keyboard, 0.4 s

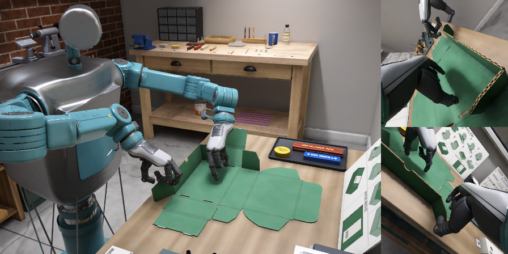R -97 520 793, 8 100 -3, 92 -8 -39, 27, tips 16 17 107, 16 76 107, 6 43 74. L 73 536 898, 18 98 -11, 41 2 91, 48, tips 15 -4 125, 15 -90 126, 6 -43 74. Base. Camera 563, -2 40 92, 100 4 0

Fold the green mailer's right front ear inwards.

R> d4 f12 s4 q3 x1 L> f25
